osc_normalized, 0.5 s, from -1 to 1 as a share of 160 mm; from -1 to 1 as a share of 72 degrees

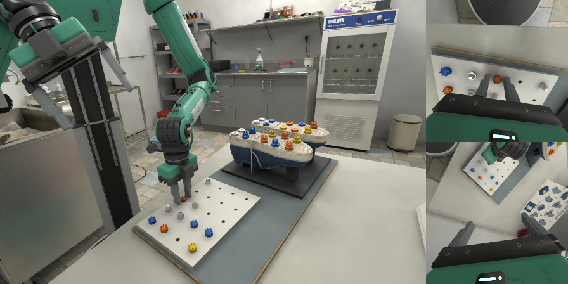R 517 12 365, 31 36 -88, 15 90 42, 110. L 401 174 39, 0 0 -100, -36 93 0, 32. Base. Camera 952 9 439, -82 42 -38, 48 88 -7

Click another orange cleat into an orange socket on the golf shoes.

[0.000, 0.000, 0.000, 0.000, 0.000, 0.000, -1.00, -0.001, -0.001, 0.035, 0.000, 0.000, 0.000, 1.00, 0.000, 0.000, 0.000]
